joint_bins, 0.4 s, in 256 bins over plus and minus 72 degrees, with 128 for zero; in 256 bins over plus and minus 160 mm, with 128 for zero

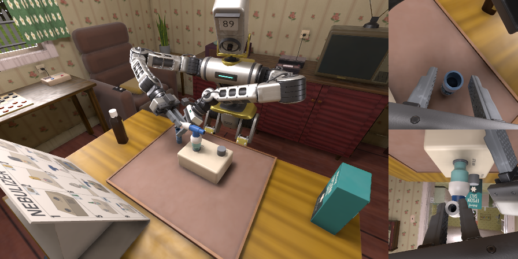R joints 114 45 -111 102 -34 29 -64, 495 -27 182, 24 84 -48, -96 12 -26, 17. L joints 108 19 -108 115 58 -44 67, 435 -87 82, 46 -54 -71, -75 -66 0, 47. Torso joints 341. Base. Camera 951 299 584, -68 -40 -62, -49 87 -3

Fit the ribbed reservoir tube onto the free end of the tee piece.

128 128 128 128 128 128 128 20 128 128 128 128 128 128 128 33 128 128 128 128
